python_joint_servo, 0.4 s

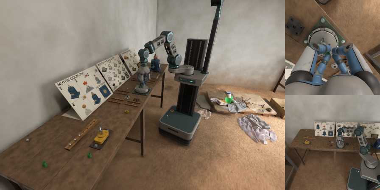R joints 43 -26 25 95 0 60 -32, 575 -230 111, 0 0 -100, 96 27 0, 12, tips 0 -18 157, 10 0 153, 0 12 153, -21 0 158. Torso joints 566. Base. Camera 1525 419 617, -72 -50 -49, -57 82 -1
arm.servo_j([0.746, -0.456, 0.431, 1.653, -0.001, 1.054, -0.563])
arm.gripper.move(0.012)
arm.move_thumb(0.000, -0.018, 0.157)
arm.move_index(0.010, 0.000, 0.153)
arm.move_middle(0.000, 0.012, 0.153)
arm.move_ring(-0.021, 0.000, 0.158)
torso.move(0.566)
base.move(0.000, 0.000, 0.000)

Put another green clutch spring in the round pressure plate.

arm.servo_j([0.747, -0.457, 0.447, 1.665, -0.001, 1.025, -0.563])
arm.gripper.move(0.000)
arm.move_thumb(0.000, -0.011, 0.154)
arm.move_index(0.007, 0.000, 0.152)
arm.move_middle(0.000, 0.009, 0.152)
arm.move_ring(-0.005, 0.003, 0.151)
